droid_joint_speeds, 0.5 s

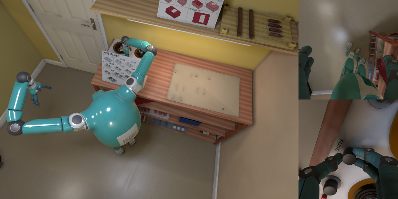R joints 84 91 -86 92 -78 75 -135, 440 -475 961, 1 -1 -100, 88 -48 2, 16, tips 0 -17 145, 12 16 145, -12 17 146. L joints 110 90 -71 108 -62 106 -15, 362 320 1188, 0 0 -100, 47 -88 0, 126, tips 0 75 145, 12 -74 147, -12 -74 147. Torso joints 486. Base. Camera -570 153 2313, 33 -32 -89, -65 -76 3

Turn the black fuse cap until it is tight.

[-0.01, 0.00, 0.00, 0.00, -0.01, -0.03, -0.01, 0.99, 0.000, 0.000, 0.000, 0.000, 0.000, 0.000, 0.000, 0.000, 0.000, 0.00, 0.00, 0.00, 0.00, 0.00, 0.00, 0.00, 0.00, 0.000, 0.000, 0.000, 0.000, 0.000, 0.000, 0.000, 0.000, 0.000, 0.000, 0.000, 0.000, 0.000]
